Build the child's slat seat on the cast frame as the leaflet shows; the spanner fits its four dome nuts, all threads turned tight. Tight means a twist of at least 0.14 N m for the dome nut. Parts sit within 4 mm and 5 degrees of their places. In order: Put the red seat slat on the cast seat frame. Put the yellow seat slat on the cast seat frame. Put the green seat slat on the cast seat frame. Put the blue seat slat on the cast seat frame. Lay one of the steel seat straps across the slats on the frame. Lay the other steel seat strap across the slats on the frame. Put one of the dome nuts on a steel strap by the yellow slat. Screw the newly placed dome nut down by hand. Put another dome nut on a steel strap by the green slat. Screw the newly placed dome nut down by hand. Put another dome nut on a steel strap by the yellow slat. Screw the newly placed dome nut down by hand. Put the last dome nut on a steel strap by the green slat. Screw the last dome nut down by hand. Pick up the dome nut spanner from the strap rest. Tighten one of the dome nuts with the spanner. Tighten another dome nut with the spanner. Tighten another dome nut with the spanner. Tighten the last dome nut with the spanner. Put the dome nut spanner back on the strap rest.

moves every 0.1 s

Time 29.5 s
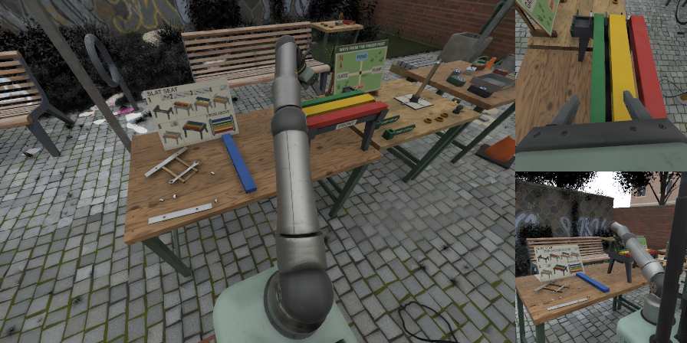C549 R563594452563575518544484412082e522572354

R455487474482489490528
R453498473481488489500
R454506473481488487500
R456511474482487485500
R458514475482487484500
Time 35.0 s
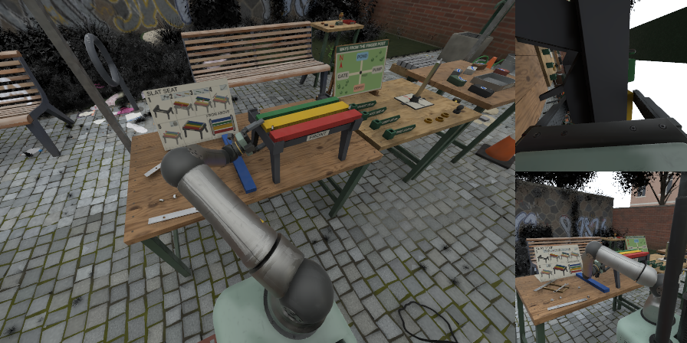C549 R513620415586462535465407486110e458583326

hold
hold
R500493501498499505500
R505498506495498512500
R508500507494499515500
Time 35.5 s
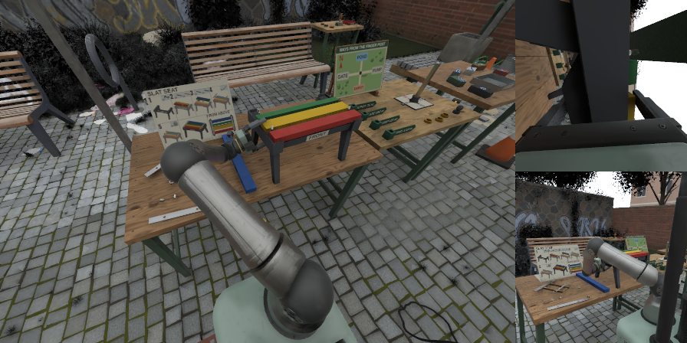C549 R515620416588472537474404489110e460578326

R509503507493499516500
R510504505493499516500
R507503502494500514500
R494502497496500509500
R482500493
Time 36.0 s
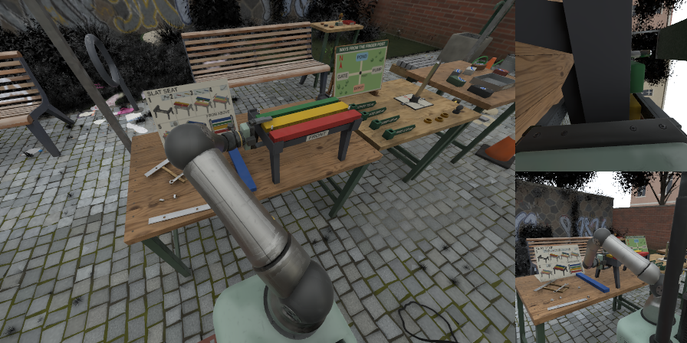C549 R516621417592500539500400500110e467565324

R476500490
R476500489
R475500489
R475500491500500501500
R473502500502496509500
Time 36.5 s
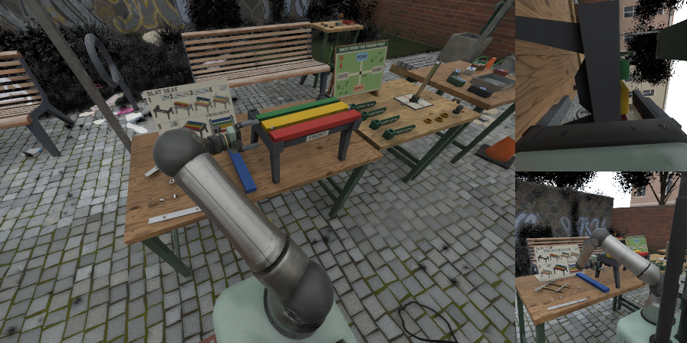C549 R502622412592502540502400499110e463565319

R471504508505492518500
R471505512505490523500
R471507512504489525460
R472507511504489526460
R472508510503489527462
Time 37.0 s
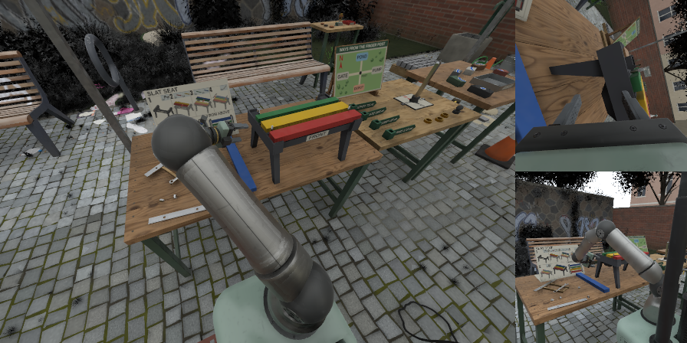C549 R486625418573536558546412496070e469555315

R473509509501488527500
R475511508500488526500
R475513505499489526500
R477516503498489526500
R482519500497489526500
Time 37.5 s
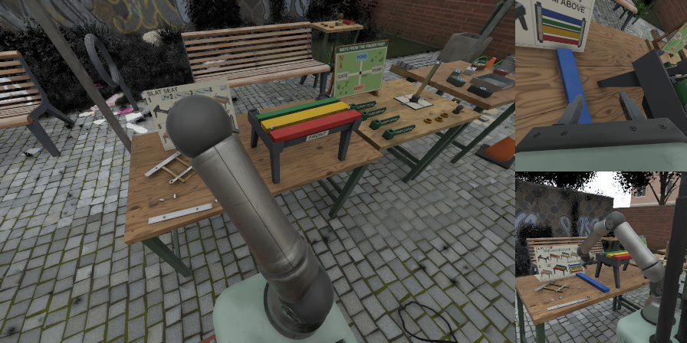C549 R473633421534564569583445510063e480544312

R487522497496489526500
R493524493495488525500
R500524490493488525500
R507525486492489524500
R512525483493490522500
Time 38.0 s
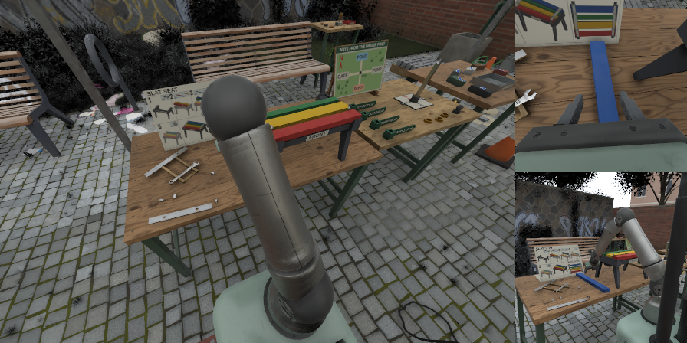C549 R472646416487576563594490532063e493539315

R518529479495493514500
R524531477497497506500
R519526480
R514517486500500500500
R507508492
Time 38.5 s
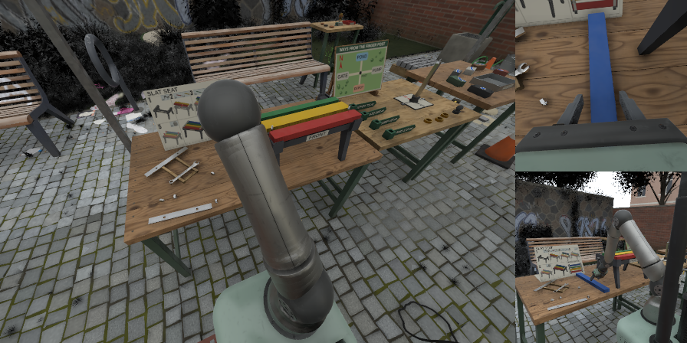C549 R481658406477577560593500537063e491541317

hold
R500500500
hold
R500502500
R500510501
R500518501
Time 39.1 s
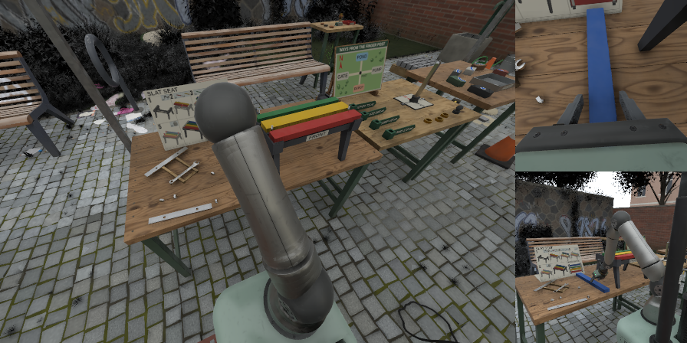C549 R481660406477577560593500537063e490542318

R500520501
R500516501
R500508500
hold
R500500500
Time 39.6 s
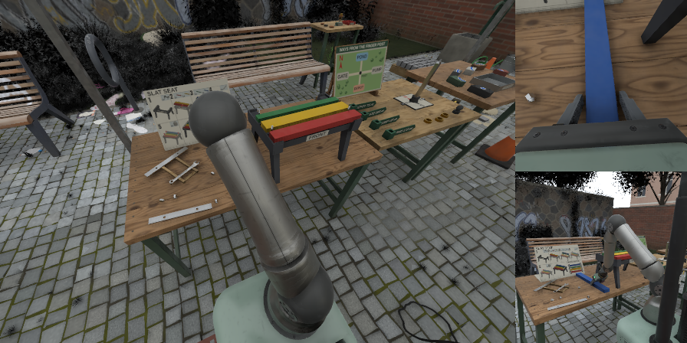C549 R481667406477577560593499537063e485547321

R500500500500500501460
R500500500500500501460
R500500500500500500460
R500500500500500500490
R500500500500500500490
R500500500500500500490
hold
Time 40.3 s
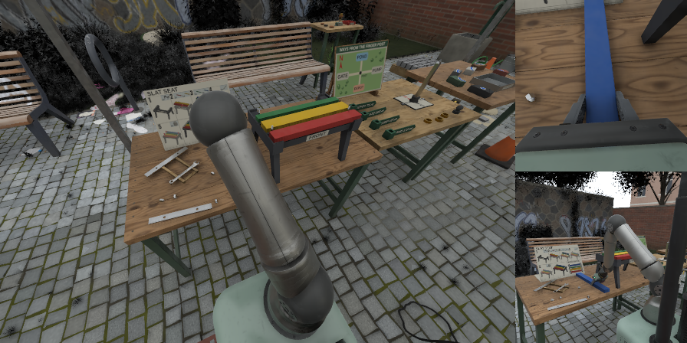C549 R481667406476576560593500537050e486547321

hold
hold
hold
R497484499e505490490
R494467498
R490450498
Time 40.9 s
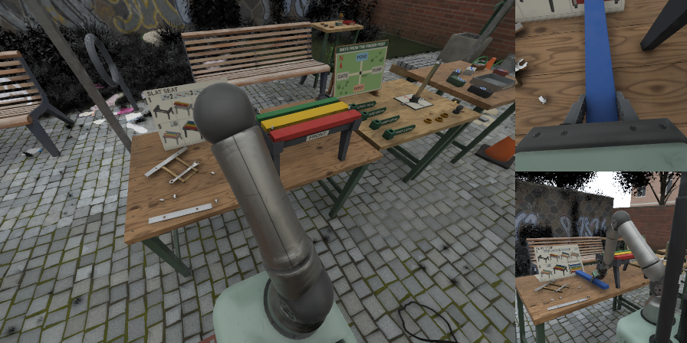C549 R480658405477577559593500537050e489542317

R490444497
R492454498501501501500
R497470500501502501500
R497479501501502500500
R497478501501502500500
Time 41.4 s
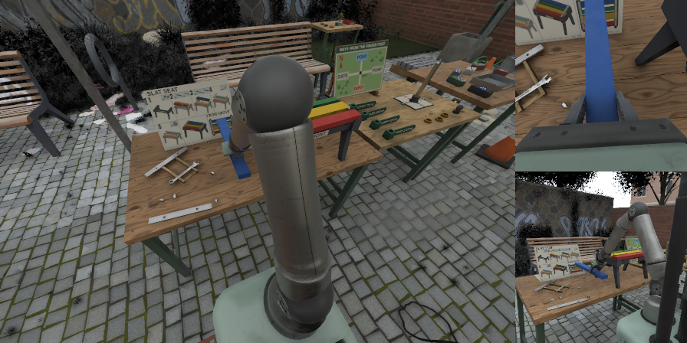C549 R477640404479577560594500534050e508530308

R498478502501502501500
R499476502502502501500
R497466503502507501500
R499451505501514500500
R503445507500518500500
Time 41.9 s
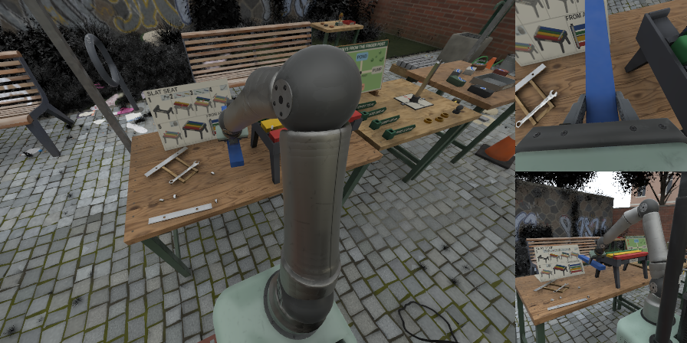C549 R476621406490577563599499517050e519527304

R506446509501519501500
R512451515501520501500
R518456519501520500500
R524463523501521500500
R528468525502521500500e499506516
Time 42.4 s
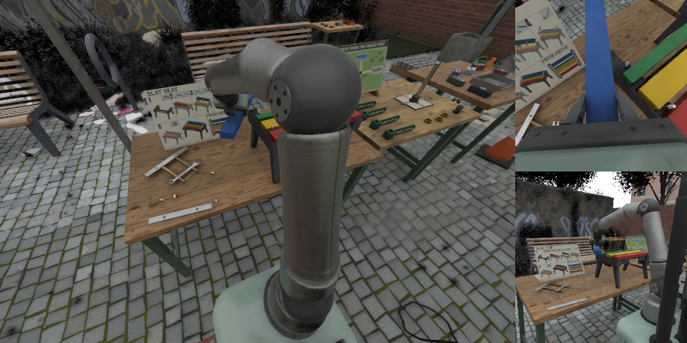C549 R484598414512578561598500480050e518526302

R531475528502521500500
R534480529501521500500
R535485530501521499500
R536489530501521499500
R537492531501521500500
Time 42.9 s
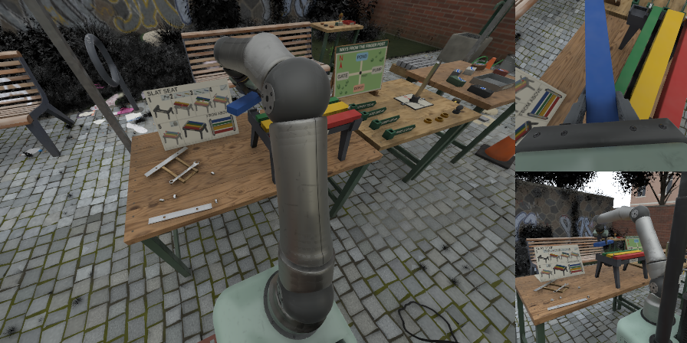C549 R503589430537578550581499442050e517534317

R538495531502521500500
R540499532502521499500
R540502533501520499500
R538509532501518499500
R534516529501516499500
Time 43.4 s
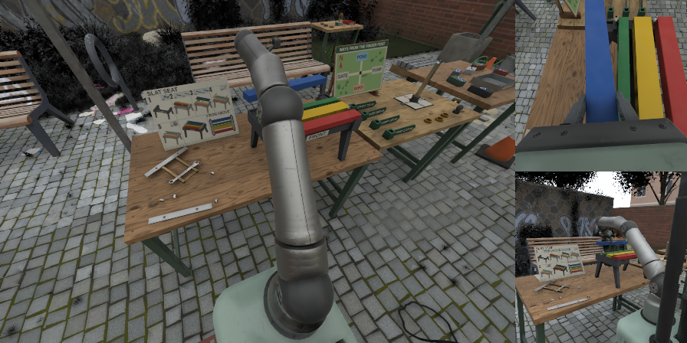C549 R526592449554579530549500413050e514554341

R523520520501512499500
R512520510501508499500
R505511503502504499500
R501504501501501499500
hold
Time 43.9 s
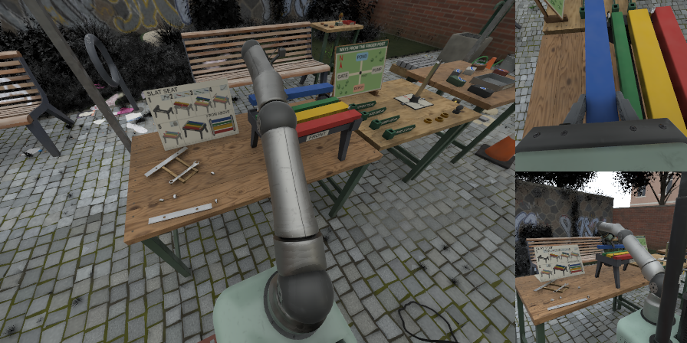C549 R532599453557578525539500408050e514567350

R499498500501500499500
hold
hold
R500507500500500498500
R501519500
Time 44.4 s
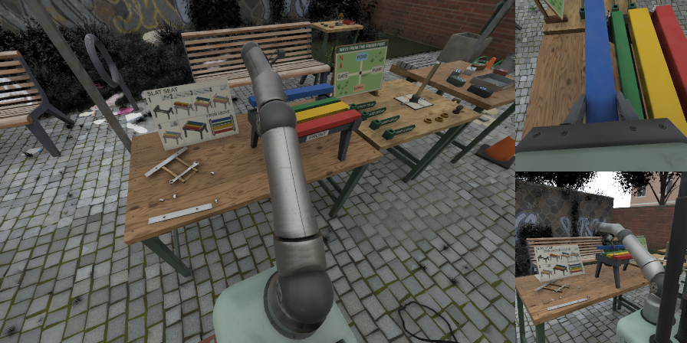C549 R532602453558578525539500408050e514566350

R500522500
R500517499
R502511500e505500501
R505506502e506502502
R505504502e503501501
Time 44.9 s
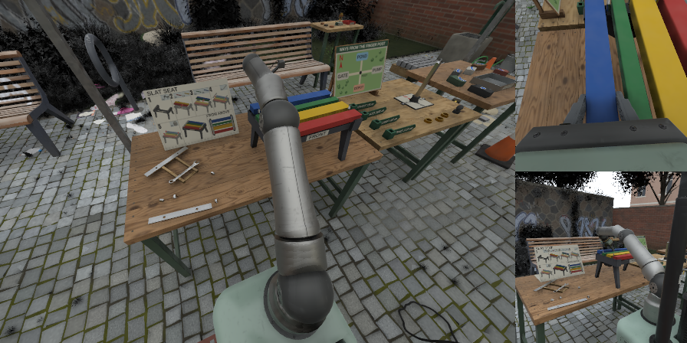C549 R533609453558577524539500408050e516566350

R502503501501500499500e500499500
R501505501501500498500e499498499
R500505500501499498500e498497500
R499505501e498500500
Re498501501
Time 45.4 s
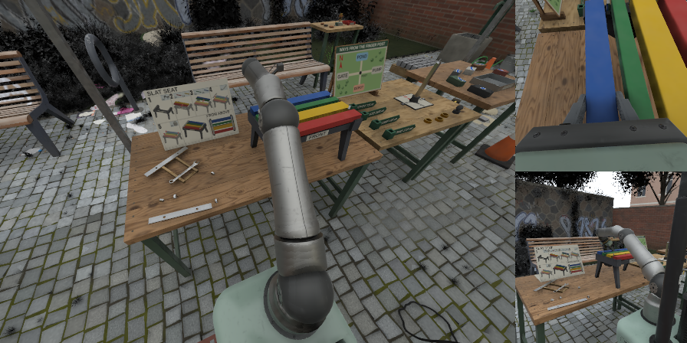C549 R533611453560576525539499408050e515565349

hold
hold
R500500501500500501510
R500500501500500501508
hold
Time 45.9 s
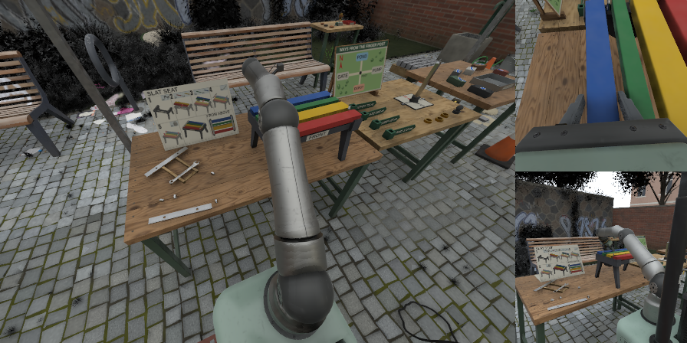C549 R533612453560576525539500408058e515565349

R499493500
R499482500
R493472495500496501500
R485468487499490502484
R474472476498484503500
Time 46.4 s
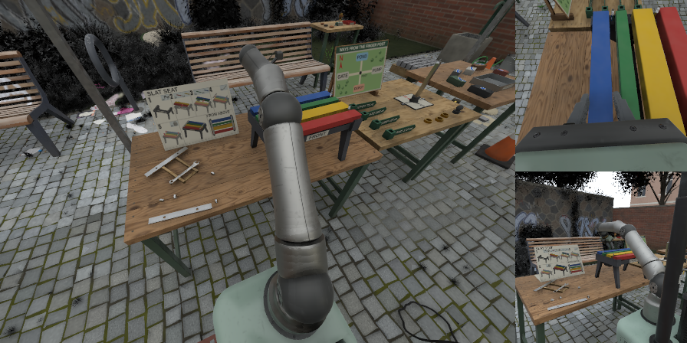C549 R528599449555577531549500413042e515559345

R464484467497479504500
R458494461496476505500
R457500460495475505500
R458506461495474504500
R457509460494472504500
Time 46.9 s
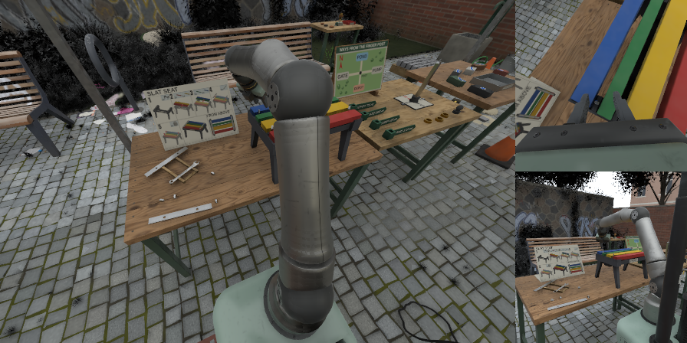C549 R505598428531584545583499445042e519535321

R458510460493471504500e512481469
R459511461493471503500e511486474
R459513461492470502500e508489478
R459514461492469501500e507492483
R461516461492469501500
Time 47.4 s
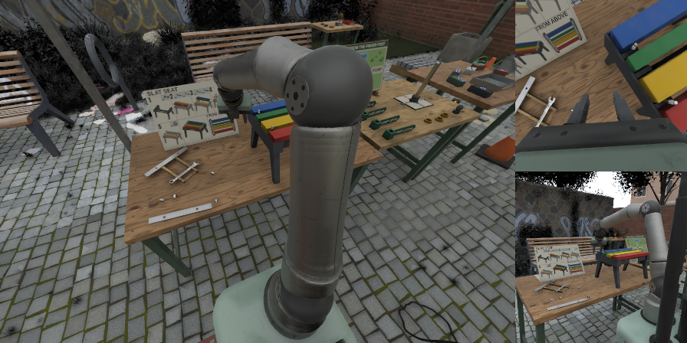C549 R484604409504590544600499494042e524527306

R461517461492469500500
R461518461492468499500
R462519460492468498500
R464520460492468497500
R464522460493468496500
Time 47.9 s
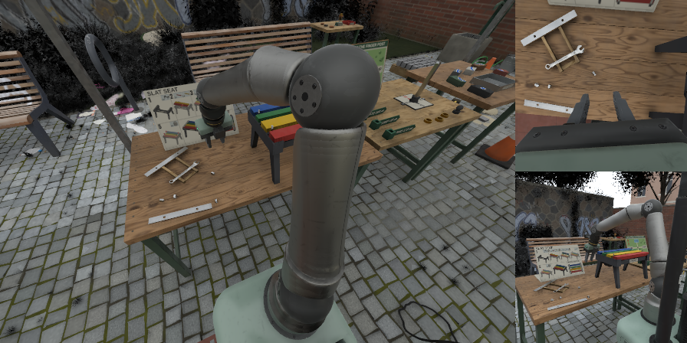C549 R461615384484596524582499557042e525527305

R465524461494468495500
R464524461494468494500e496510521
R465527461495468494500
R467529462496469494500
R467531462497470494500
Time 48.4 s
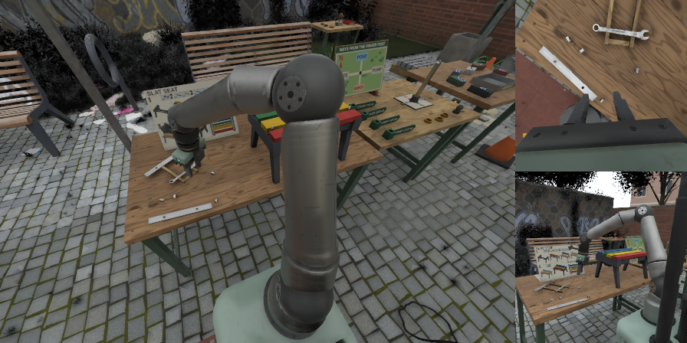C549 R444628365486599507540499592042e520532315

R469534464497471493500
R470537466498472493500
R472541469499474494500
R477544474500477495500
R483546480501479496500
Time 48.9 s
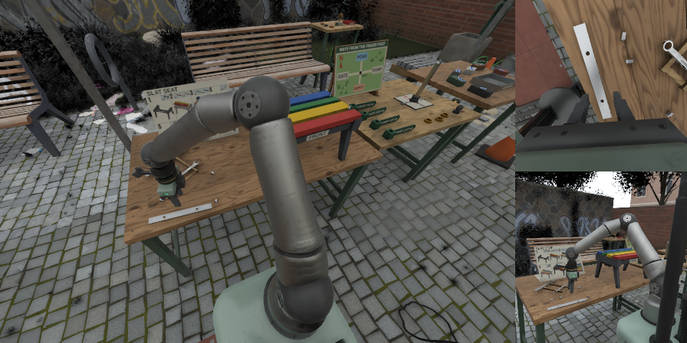C549 R428650347497600500489500599042e505544328

R489539487501484497500e478523517
R495529494500490498500e486518513
R499517498500495499500e492509507
hold
hold
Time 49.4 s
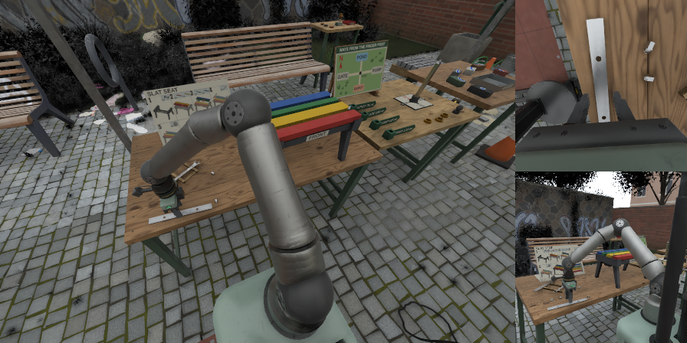C549 R425664343501600500471500596042e497552334

hold
R499508501
R499515501
R499515501
R500510500
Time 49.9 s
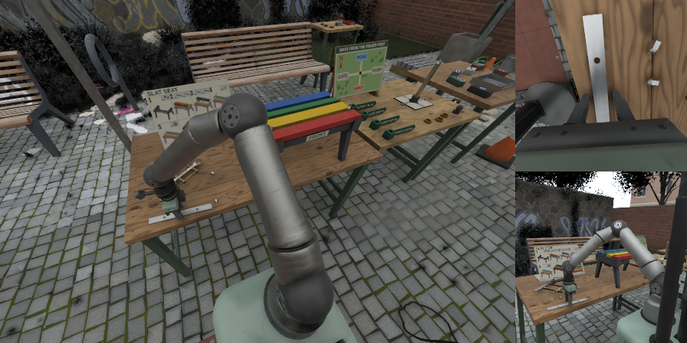C549 R425669344501600500472500596042e495554335

hold
hold
R500500500
R500501500500500500460
R500500500500500500460
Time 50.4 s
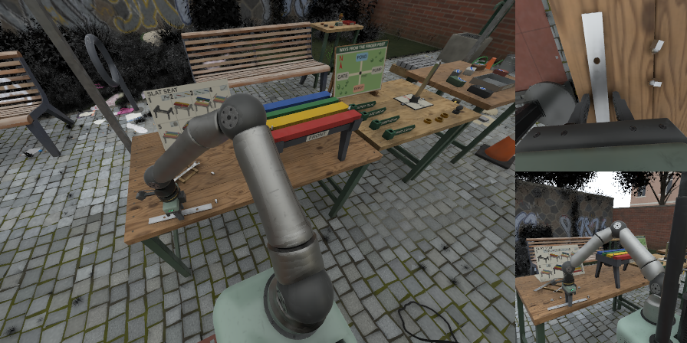C549 R425670344501600500472500596026e495555335

R500500500500500500460
hold
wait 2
R503487504500502500500
R508473508500505500500
R518464516500509501500
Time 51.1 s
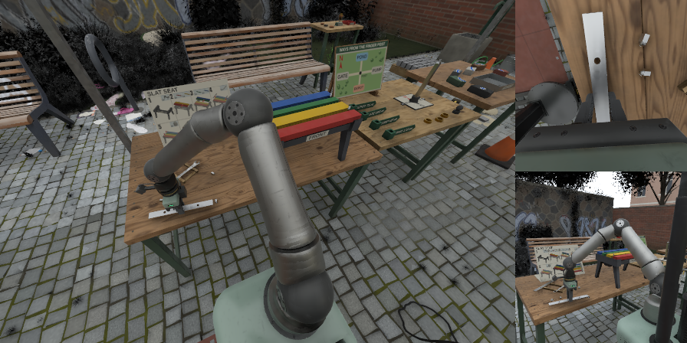C549 R428663346500600500477500597025e498552334

R526462523500513500500
R531463528500516500500
R532465529500517500500
R533467529499518500500e528486489
R533469530500519500500e525489490
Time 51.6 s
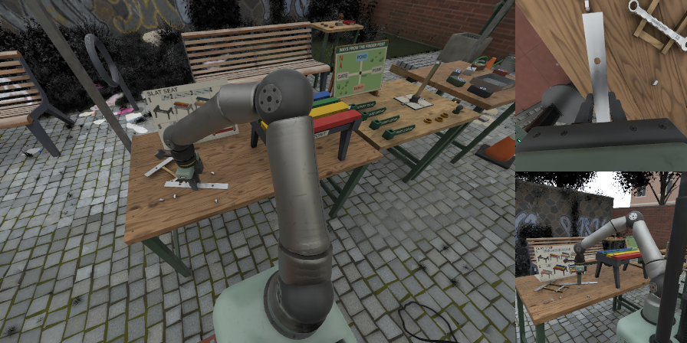C549 R445643362500600500509500600025e514540327

R533470531500519500500
R533471529500519500500
R533472530500520499500
R533473530500521499500
R532473530500520500500
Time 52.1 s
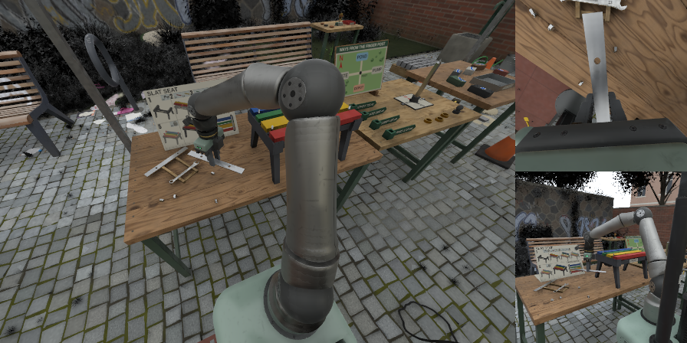C549 R463628378500600500546500589025e523535321

R533473530500520500500
R534474531500520500500
R534475531500520500500
R535474531500519500500
R535474532501518500500
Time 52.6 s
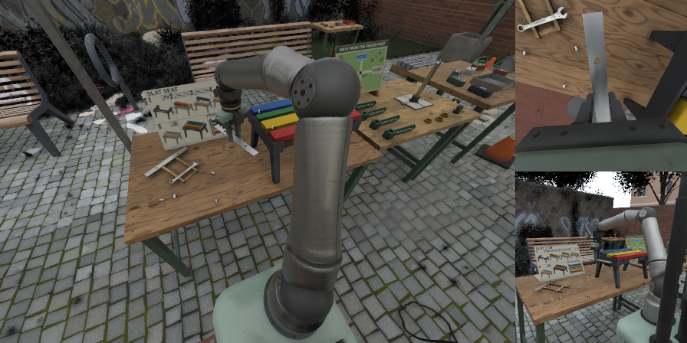C549 R482613395500600499575501566025e528535320

R536475533501518500500e510506510
R536476533500517500500
R535478532500515500500
R532482529500512499500
R525489522500508499500
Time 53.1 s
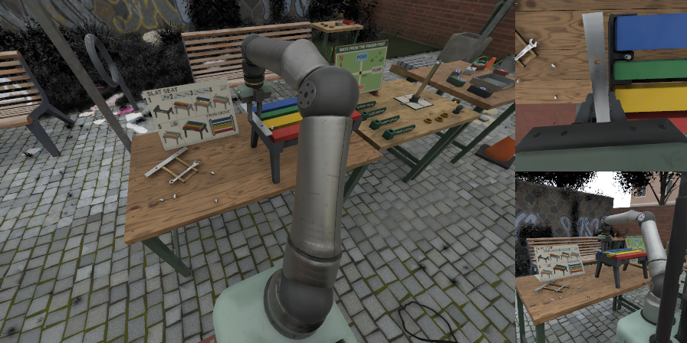C549 R501602412500600499591500542025e532540327

R516495515501505500500
R508498507501503500500
hold
hold
hold
hold
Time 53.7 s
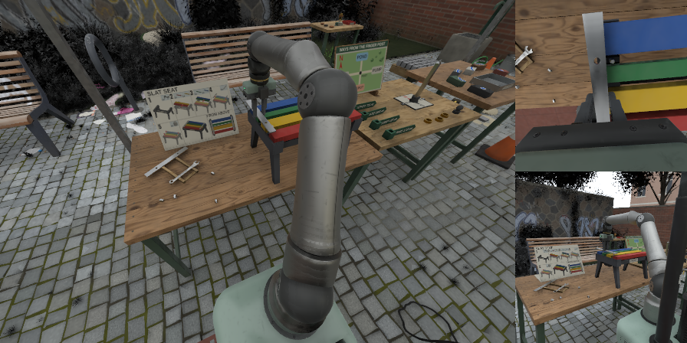C549 R504601415500600500592500539025e533541329

R507500502
R514502503
R516504503
R512506501500499500500
R506506501
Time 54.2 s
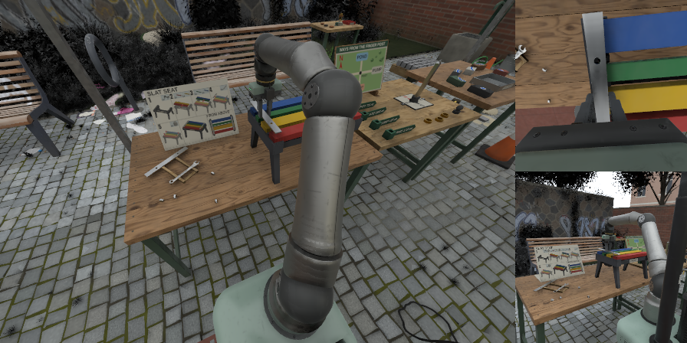C549 R510603416500600500592500540025e536542329

R502504500
R500503501
hold
R499501501
R499501501
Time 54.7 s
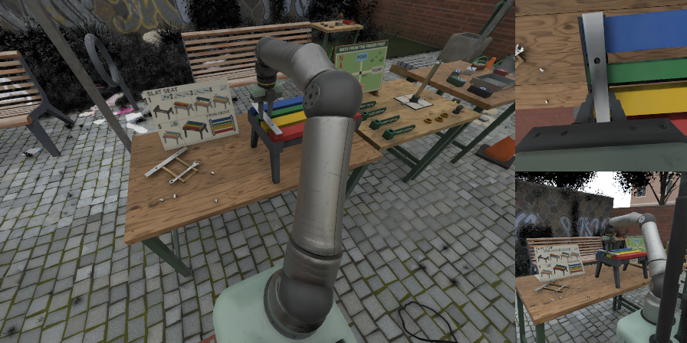C549 R510605416500600500592500540025e536542330

R499502501
R499504501
R499505500500500500500
R500504500
R500503500
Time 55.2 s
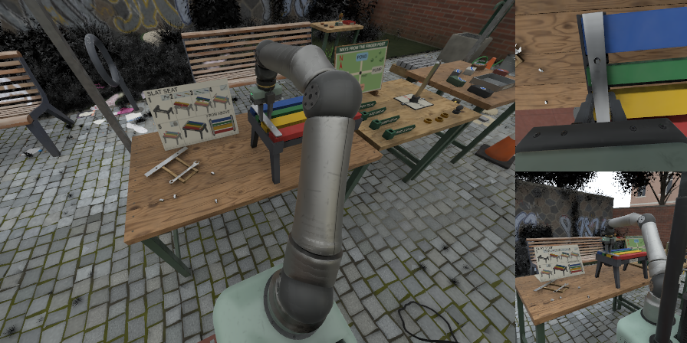C549 R510607416500600500592500540025e536542330

R500503500
hold
hold
hold
R500500500500500500510
hold
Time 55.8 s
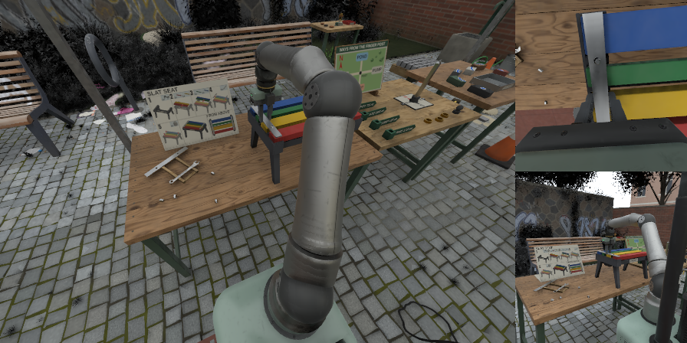C549 R510608416500600500592500540035e536543330

hold
hold
R499493500
R497481500501501500500
R484477500503502501522
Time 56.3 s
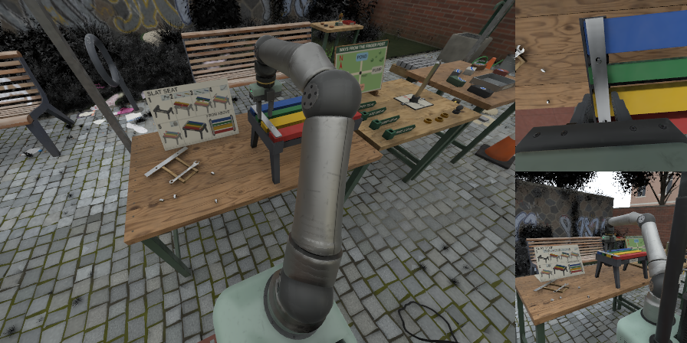C549 R509603416500600501592500539035e535542330

R463483500504503502500
R447495500506505502500e483499499
R442508500507506503500e482499499
R442517499508506503500e480499499
R442521500508506503500
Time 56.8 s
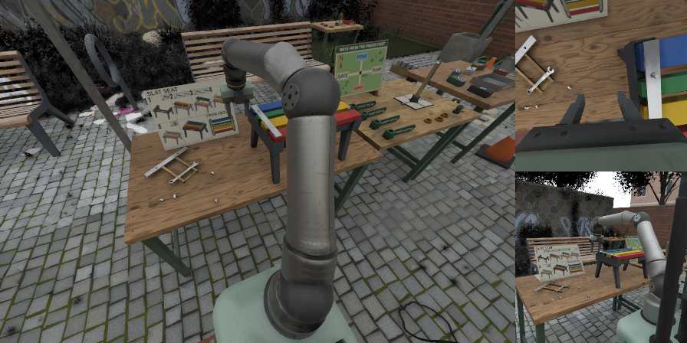C549 R480605416496599514596500530057e526541329

R443523500509507503500
R445525501510507503500
R445526500510507502500
R447527500510507502500
R446528500511507502500
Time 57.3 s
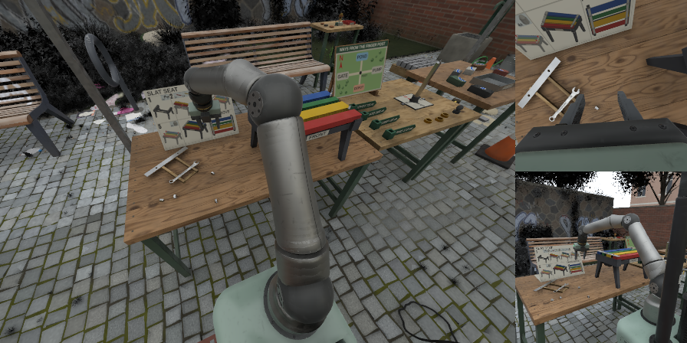C549 R450619417495595532599500516057e510543330

R447528501511508502500
R448530501510508501500
R448530501510507501500e459521503
R448529500511507501500e457525501
R449531500510507501500
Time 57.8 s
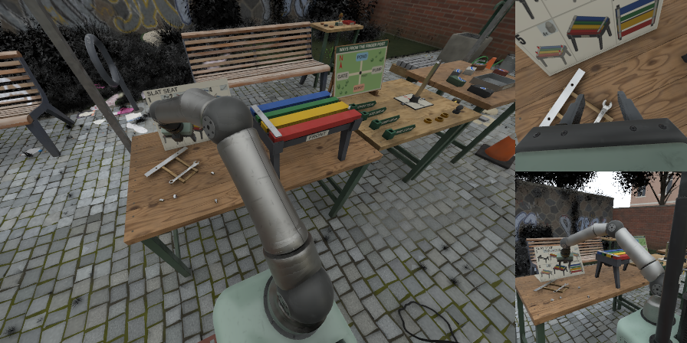C549 R421636417499587550600500502057e488554331

R450532500509506500500
R451532501509506500500
R452532500509506500500
R456532500508505499500
R465528500506504499500
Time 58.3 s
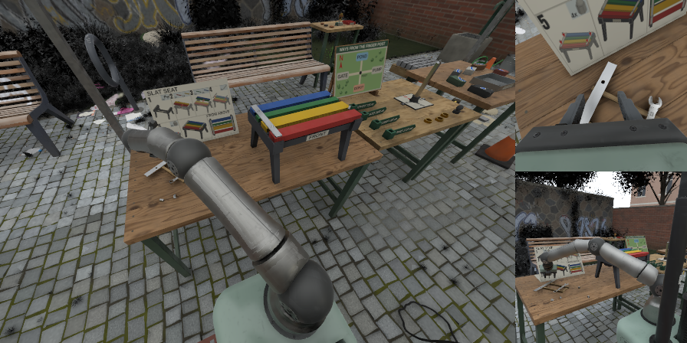C549 R395653417506578562600500491057e463578329

R476522500
R487513500502501500500
R495506500
hold
hold
